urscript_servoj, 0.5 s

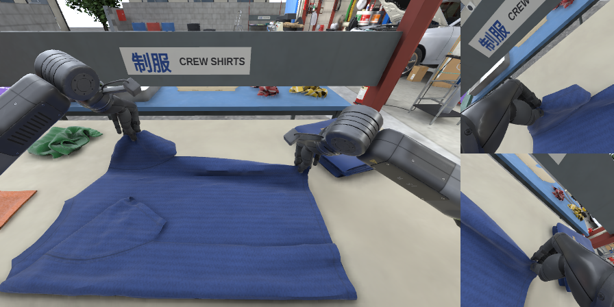R joints 91 46 -63 105 -126 85 -129, 607 -206 861, 5 0 -100, 100 1 5, 0, tips 15 38 124, 22 51 126, 3 48 125, -12 47 122, -28 49 109. L joints 101 44 -61 81 63 -85 31, 668 286 932, 0 0 -100, -100 -1 0, 0, tips 14 -39 125, 22 -52 126, 4 -51 126, -12 -46 122, -28 -49 109. Torso joints 135. Base. Head 0 24. Camera 211 0 1219, 79 0 -62, 0 -100 0
servoj([1.5862, 0.8082, -1.0959, 1.8331, -2.2041, 1.4828, -2.2500]) # right
rq_move(255) # right
set_thumb([0.015, 0.038, 0.124]) # right
set_index([0.022, 0.051, 0.126]) # right
set_middle([0.003, 0.048, 0.125]) # right
set_ring([-0.012, 0.047, 0.122]) # right
set_little([-0.028, 0.049, 0.109]) # right
servoj([1.7623, 0.7717, -1.0605, 1.4201, 1.0911, -1.4865, 0.5463]) # left
rq_move(255) # left
set_thumb([0.014, -0.039, 0.125]) # left
set_index([0.022, -0.052, 0.126]) # left
set_middle([0.004, -0.051, 0.126]) # left
set_ring([-0.012, -0.046, 0.122]) # left
set_little([-0.028, -0.049, 0.109]) # left
set_torso([0.135])
set_base([0.000, 0.000, 0.0000])
set_head([0.0007, 0.4188])

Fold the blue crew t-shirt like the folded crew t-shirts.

servoj([1.5644, 0.8726, -1.0854, 1.9828, -2.2524, 1.4877, -2.1715]) # right
rq_move(254) # right
set_thumb([0.022, 0.081, 0.098]) # right
set_index([0.018, 0.024, 0.111]) # right
set_middle([0.005, 0.036, 0.118]) # right
servoj([1.7837, 0.9147, -1.0298, 1.6983, 1.1772, -1.6037, 0.6715]) # left
set_thumb([0.022, -0.085, 0.096]) # left
set_index([0.018, -0.023, 0.111]) # left
set_middle([0.005, -0.036, 0.118]) # left
set_torso([0.137])
